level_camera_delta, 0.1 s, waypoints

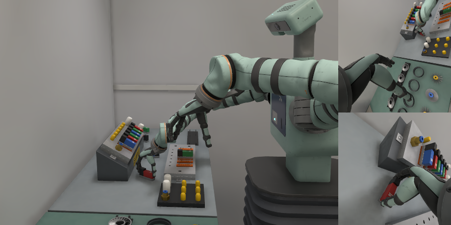R -91 521 1217, 0 100 1, -79 -1 62, 61, tips 13 2 105, 17 76 105, 4 77 105. L 52 251 785, 0 100 0, 84 0 -55, 81, tips 13 10 103, 18 -89 104, 3 -90 105. Base. Camera 549, 0 22 97, 100 0 0

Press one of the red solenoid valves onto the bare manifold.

R501487501500500500486t503546490i499470496m500484498 L500500500500500500500 B500500500
